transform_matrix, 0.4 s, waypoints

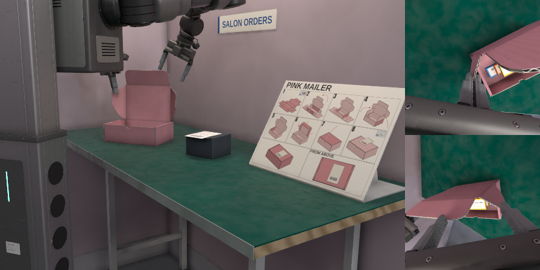R 582 -135 276, 1 43 -90, -3 -90 -43, 98. L 565 118 195, 12 -14 -98, -66 -75 3, 2. Base. Camera -985 -819 338, 93 33 -18, 33 -94 0
right matrix: 1.000 -0.026 0.009 0.582 -0.028 -0.905 0.426 -0.135 -0.003 -0.426 -0.905 0.276; gripper: 0.098
left matrix: 0.745 -0.656 0.121 0.565 -0.641 -0.754 -0.145 0.118 0.186 0.031 -0.982 0.195; gripper: 0.002
base: 0.000 0.000 0.000

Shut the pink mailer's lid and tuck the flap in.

right matrix: 1.000 -0.023 0.008 0.549 -0.024 -0.905 0.424 -0.134 -0.003 -0.424 -0.906 0.254
left matrix: 0.746 -0.655 0.120 0.565 -0.640 -0.755 -0.147 0.118 0.187 0.032 -0.982 0.194; gripper: 0.000
